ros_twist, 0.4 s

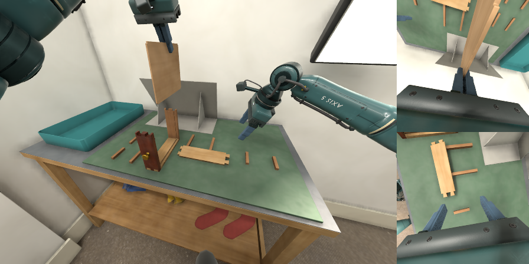R 547 -138 160, 28 30 -91, 95 -21 23, 78. L 607 123 412, 49 -10 -86, 20 98 0, 3. Base. Camera 119 5 410, 84 4 -54, 5 -100 0

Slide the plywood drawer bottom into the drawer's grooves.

right_twist: {linear: {x: 0.000, y: 0.000, z: 0.000}, angular: {x: 0.00, y: 0.00, z: 0.00}}
right_gripper: {position: 0.078}
left_twist: {linear: {x: 0.000, y: 0.000, z: 0.000}, angular: {x: 0.00, y: 0.00, z: 0.00}}
left_gripper: {position: 0.000}
cmd_vel: {linear: {x: -0.016, y: 0.157}, angular: {z: 0.000}}
